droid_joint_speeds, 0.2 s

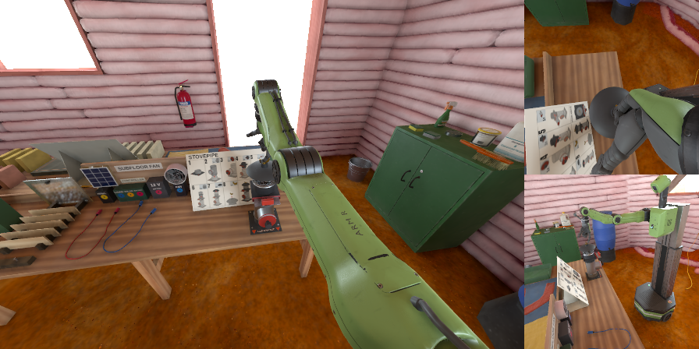R joints 88 4 30 -110 138, 739 -202 412, 58 36 -73, -55 -50 -67, 38, tips 15 -13 123, 20 42 63, 5 40 64, -14 100 123. Torso joints 721. Base. Head -18 36. Camera 134 -26 732, 77 -24 -59, -30 -95 0

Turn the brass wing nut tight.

[0.03, 0.01, 0.04, -0.07, -2.12, 0.60, 0.000, 0.000, 0.000, 0.000, 0.000, 0.000, 0.000, 0.000, 0.000, 0.000, 0.000, 0.000, 0.000, 0.000, 0.000, 0.00, 0.00, 0.00]
